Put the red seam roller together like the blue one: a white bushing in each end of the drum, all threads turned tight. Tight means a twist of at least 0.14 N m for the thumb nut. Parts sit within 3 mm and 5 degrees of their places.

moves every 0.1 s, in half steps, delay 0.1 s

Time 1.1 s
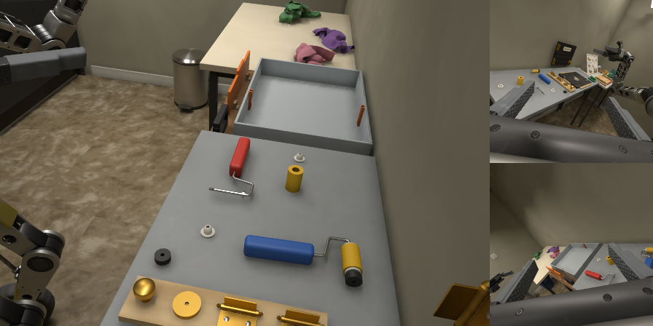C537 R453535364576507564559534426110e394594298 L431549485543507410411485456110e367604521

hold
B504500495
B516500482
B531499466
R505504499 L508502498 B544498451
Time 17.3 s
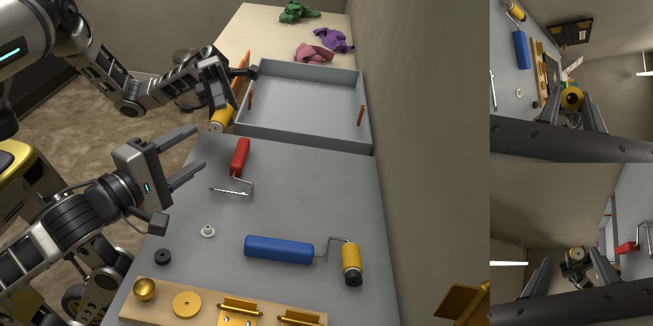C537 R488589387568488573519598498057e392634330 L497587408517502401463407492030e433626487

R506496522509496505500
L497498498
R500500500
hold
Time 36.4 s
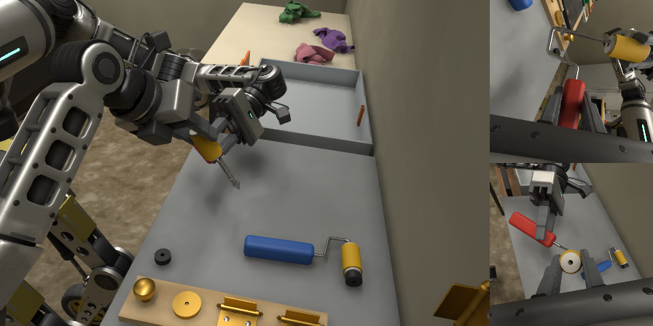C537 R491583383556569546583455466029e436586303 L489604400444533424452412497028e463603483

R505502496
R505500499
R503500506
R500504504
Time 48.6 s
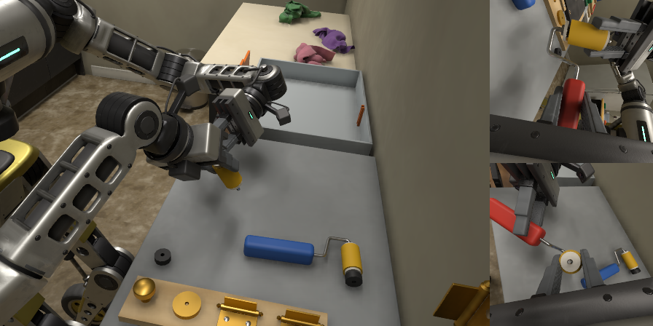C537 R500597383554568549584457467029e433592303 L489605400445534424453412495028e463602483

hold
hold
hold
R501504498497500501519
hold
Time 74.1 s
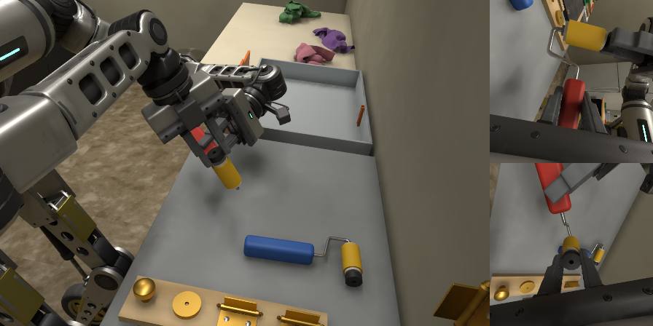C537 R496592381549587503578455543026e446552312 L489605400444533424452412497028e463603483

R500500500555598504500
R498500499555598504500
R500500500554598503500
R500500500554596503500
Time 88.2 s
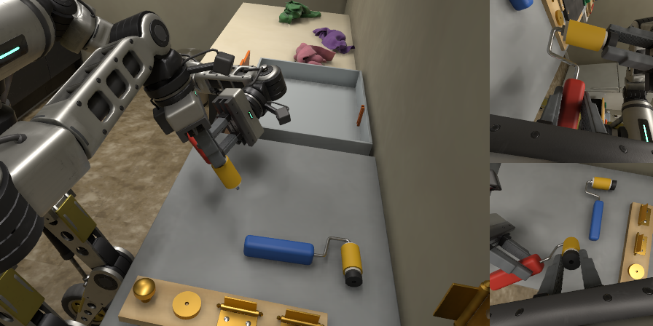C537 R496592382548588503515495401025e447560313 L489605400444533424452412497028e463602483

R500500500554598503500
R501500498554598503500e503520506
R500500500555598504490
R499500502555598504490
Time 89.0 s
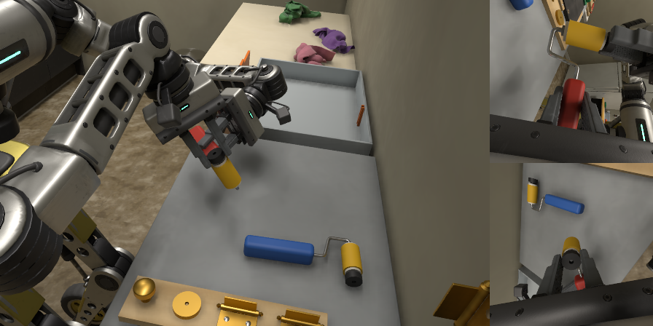C537 R496592381548588503418547467027e449570316 L489605400444533424452412497028e463603483

R500500500500502500490
hold
hold
R500500500502502501523
hold
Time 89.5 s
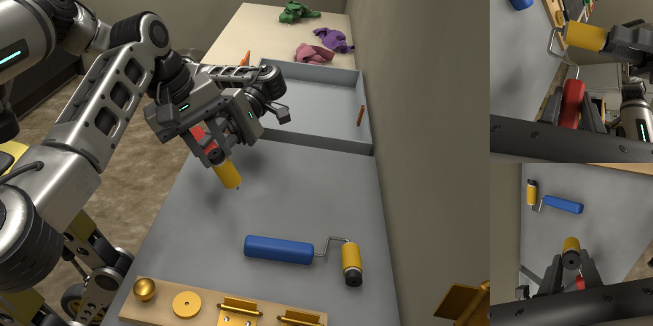C537 R496592382548588503417546468027e449570316 L489605400445533424452412497028e463603483

hold
R500502500500500500500
R496494500498496499504
R489480498494490499500
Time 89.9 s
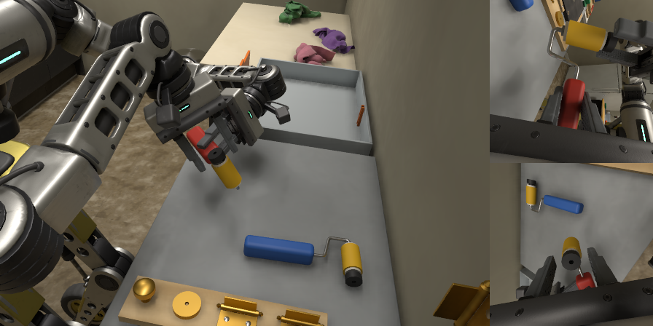C537 R496592382548588503417546469050e449571316 L489605400445533423452413497028e463604483

R481466496491484499505e497460489 L501500503501502498500
R473456494489480498500e490438481 L503502506503506490500
R468458479487476499504e484448472 L506506510505508484500
R467470460484472500500e475470460 L508508514506508478500
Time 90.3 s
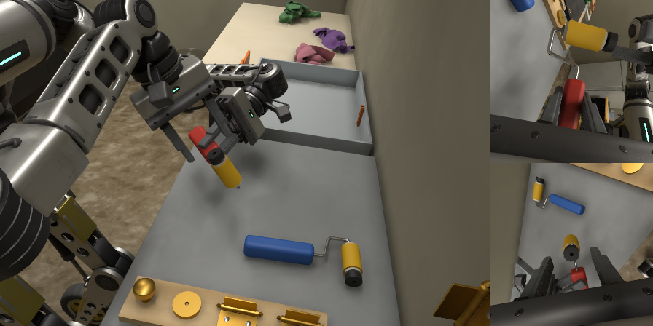C537 R492585380548587503423545455063e448563314 L490605401445537425447415497028e463603483

R468482444482468499503 L512510519509510473500
R467488437482468499500 L513512521510512471500
R469490438484470500503 L513512521509514468500
R473492443484474500500 L514512524509514468500
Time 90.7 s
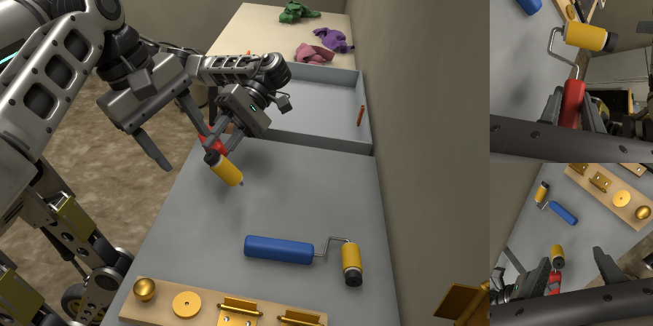C537 R484581368548588503436538433069e441559303 L492608405448552432431428497028e465599484

R477494452487478499500 L514512524510514467500
R481494461491482499500 L516510523510512467500
R487496474493488500500 L516510523509512468500
L516510523509514468500
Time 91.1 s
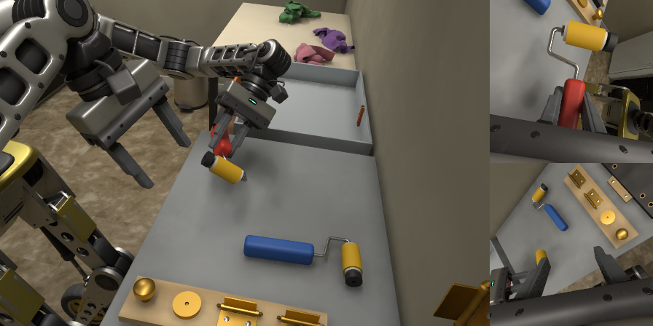C537 R480579359548588503448532421069e432559295 L496610410457569442415447500028e467595486

L516512523509514468500
R500500500 L516512523509514468500
L517514522509512468500
L517518522510512467500
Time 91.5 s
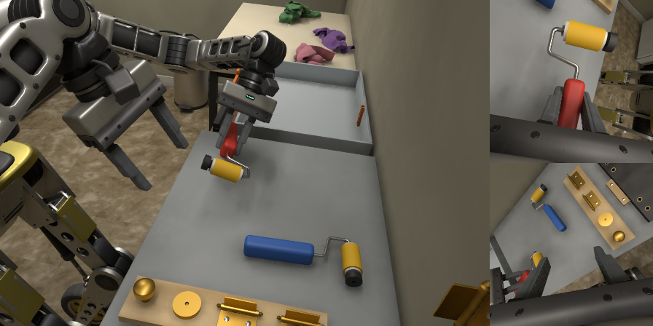C537 R479579358548588503448531420069e431559294 L499613415470582451405469507028e467592489

L517522522509512468500
L516526521509512473500
L512534519507510476500
L513542514506508478500
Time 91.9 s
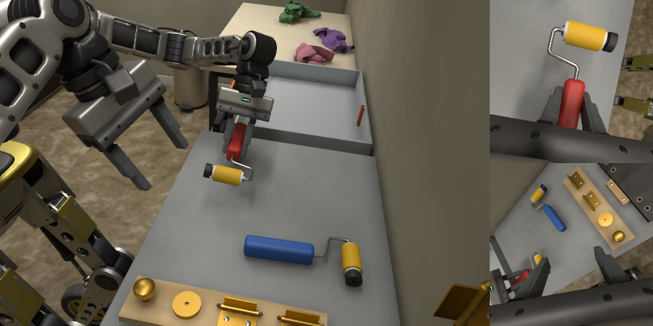C537 R479579358548588503448531420069e431559294 L503618420485590459402490515028e465592492

L508542509505506484500
L503534506502504492500
L502526504502502497500
L502524501
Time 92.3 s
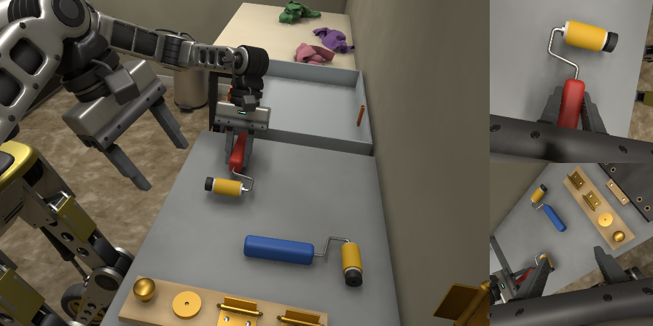C537 R479579358548588503448531420069e431559294 L505627422493592462402500519028e463594495

L500518500
L500508500
hold
hold
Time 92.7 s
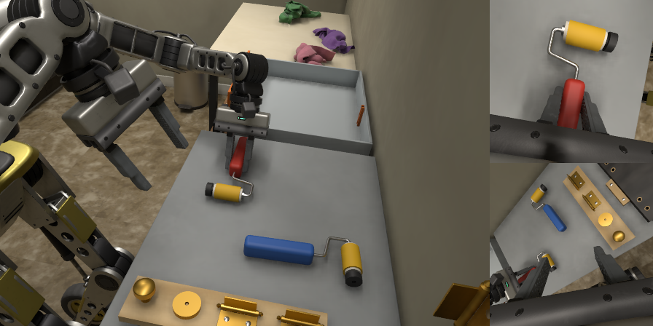C537 R479579358548588503448531420069e431559294 L505630422493592462402500519028e462595495

hold
L500502500501500498527
hold
L500502500500500500500
hold
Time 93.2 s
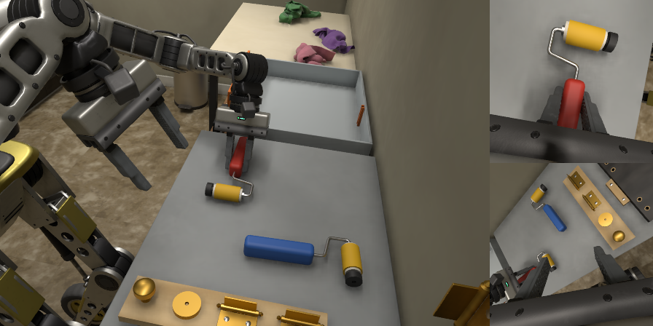C537 R479579358548588503448531420069e431559294 L505630422493592462402500519028e462595495

hold
hold
hold
hold
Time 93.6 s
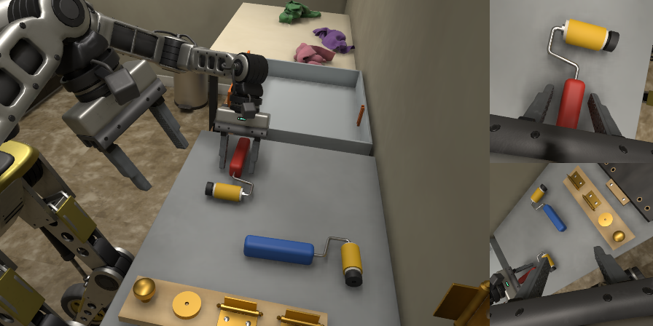C537 R479579358548588503448531420069e431559294 L505630422493592462402500519055e462595495

L500492504500500500507
L500472512
L503450518500500500509
L505432524
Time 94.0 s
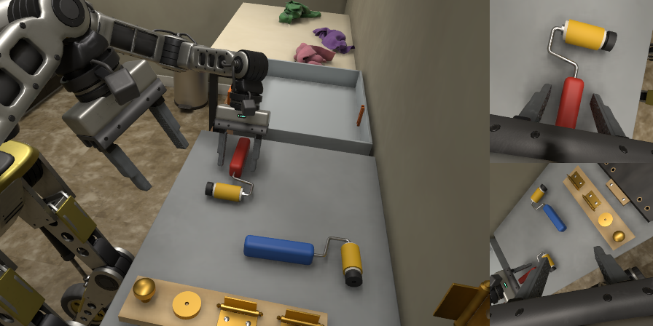C537 R479579358548588503448531420069e431559294 L505627423493592462402500519062e462594496

L503422523500500500506
L503416518
L503422511500500500503
L500436507
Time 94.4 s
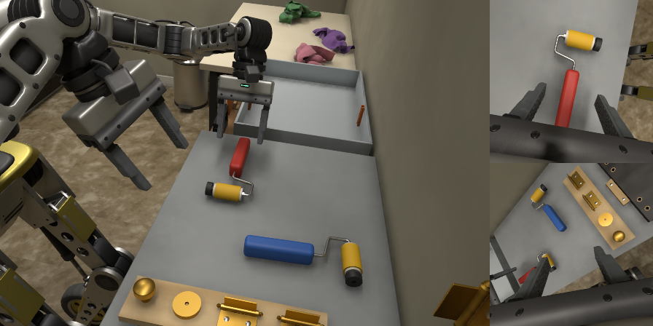C537 R479579358548588503448531420069e431559294 L506611427493592462402500519077e464587498

L500458504
L501480503
hold
hold
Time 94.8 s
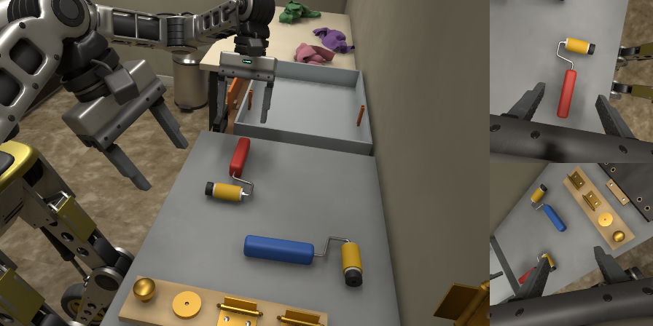C537 R479579358548588503448531420069e431559294 L506601429493592462402500519080e466583497

hold
hold
hold
hold
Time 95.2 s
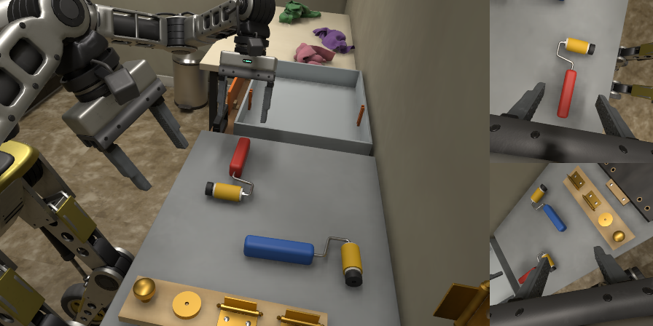C537 R479579358548588503448531420069e431559294 L506601429493592462402500519080e466583497

hold
hold
hold
hold
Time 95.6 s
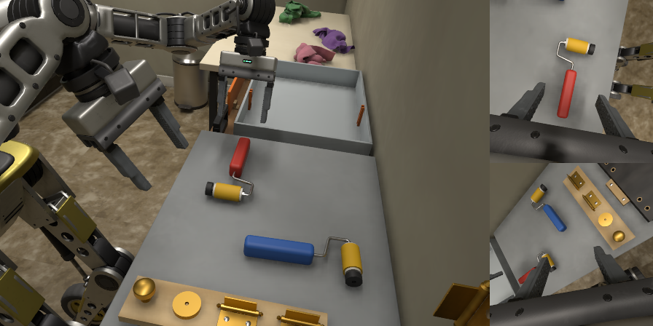C537 R479579358548588503448531420069e431559294 L506601429493592462402500519080e466583497

done
